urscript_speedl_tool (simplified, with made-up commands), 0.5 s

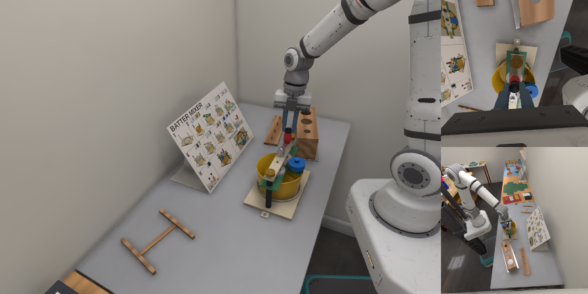R 194 519 781, -8 99 -14, 95 3 -31, 19. Base. Camera 741, -4 60 80, 100 7 0

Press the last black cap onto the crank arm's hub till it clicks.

speedl(in_tool([-0.001, 0.000, -0.005, 0.00, 0.00, 0.00]), a=5)
rq_move(176)
set_base([0.000, 0.000, 0.000])
